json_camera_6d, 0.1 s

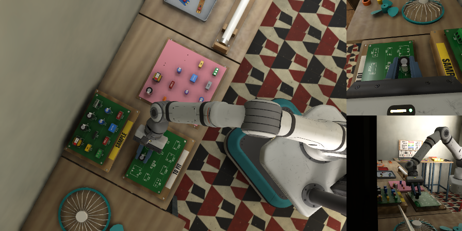R -116 155 1368, -36 76 55, -89 -46 5, 23. Camera 1430, 0 -9 -100
{"arm": {"position": [-0.116, 0.155, 1.368], "rotation": [-0.286, 0.471, -0.835, -0.888, -0.457, 0.047], "gripper": 0.023}}

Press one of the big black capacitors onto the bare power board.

{"arm": {"position": [-0.115, 0.156, 1.372], "rotation": [-0.286, 0.472, -0.834, -0.889, -0.456, 0.046], "gripper": 0.001}}
